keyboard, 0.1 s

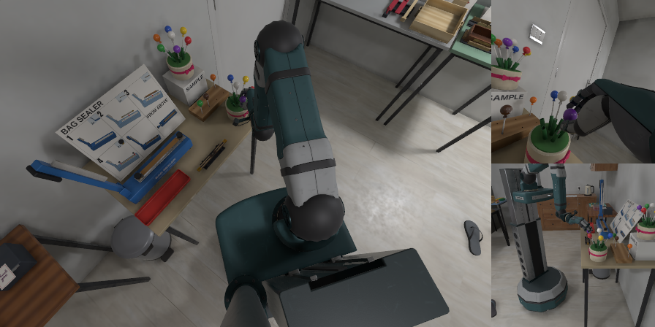R -12 756 653, -41 71 57, 22 -53 82, 25, tips 15 27 125, 22 67 127, 3 67 127. Camera 938, 0 91 42, 100 0 0

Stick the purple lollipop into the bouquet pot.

> d3 r5 s4 z13 thumb 0 -6 -1 index 0 4 -1 middle 0 5 -1
